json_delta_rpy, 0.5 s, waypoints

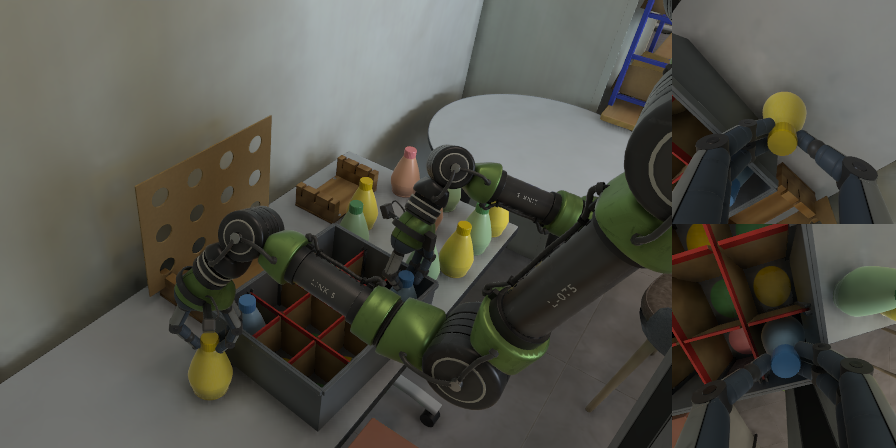R 388 -76 127, -2 -3 -100, -36 -93 3, 22, tips 0 -20 145, 12 20 147, -12 18 147. L 609 233 121, 0 0 -100, 81 59 0, 21, tips 0 20 144, 12 -18 146, -12 -18 146. Base. Camera 170 751 898, 32 -72 -62, -88 -47 8

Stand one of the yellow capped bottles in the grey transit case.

{"right": {"position": {"x": 0.2, "y": 0.2, "z": -1.9}, "rotation": {"roll": 0.0, "pitch": -0.1, "yaw": 0.0}, "grip": 0.32, "thumb": {"thumb_x": 0.0, "thumb_y": -10.5, "thumb_z": -0.3}, "index": {"index_x": 0.0, "index_y": 9.9, "index_z": -0.2}, "middle": {"middle_x": 0.0, "middle_y": 11.9, "middle_z": -0.2}}, "left": {"position": {"x": -0.1, "y": 0.0, "z": -0.7}, "grip": 0.04, "thumb": {"thumb_x": 0.0, "thumb_y": -11.4, "thumb_z": -3.7}, "index": {"index_x": 0.0, "index_y": 8.9, "index_z": -2.9}, "middle": {"middle_x": 0.0, "middle_y": 8.9, "middle_z": -2.9}}, "base": {"forward": 0.1, "left": 0.2, "turn_left": 0.0}}
